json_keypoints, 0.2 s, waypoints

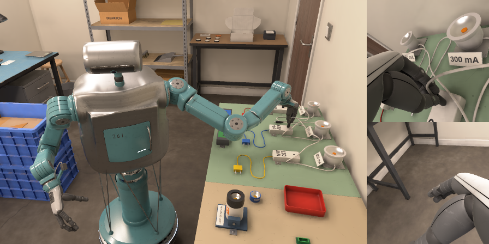R 357 -242 747, 15 72 -68, 87 -43 -26, 96, tips 15 -12 123, 21 106 124, 4 106 125. L 235 776 870, 0 1 -100, 41 -91 -1, 0, tips 15 -42 124, 24 -55 126, 6 -56 126. Base. Camera 1236 -106 1591, -82 27 -50, 33 94 -3
{"right": {"points": [339.2, -328.3, 828.2, 307.1, -217.0, 762.3, 407.5, -266.5, 731.9], "thumb": [15.0, -12.0, 123.1], "index": [21.2, 105.6, 124.3], "middle": [4.0, 106.3, 125.3]}, "left": {"points": [234.9, 775.3, 989.9, 238.6, 767.2, 869.9, 230.5, 785.4, 870.0], "thumb": [15.5, -41.7, 124.2], "index": [23.8, -55.2, 126.0], "middle": [6.2, -55.9, 125.8]}, "base": [0.0, 0.0, 0.000]}

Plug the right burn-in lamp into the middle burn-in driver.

{"right": {"points": [339.4, -327.9, 828.3, 307.2, -216.6, 762.4, 407.6, -266.1, 731.9]}, "left": {"points": [234.8, 775.9, 979.9, 238.6, 767.1, 859.9, 230.5, 785.3, 860.0], "thumb": [16.5, -51.7, 121.2], "index": [22.8, -50.0, 124.0], "middle": [6.3, -51.4, 123.6]}}
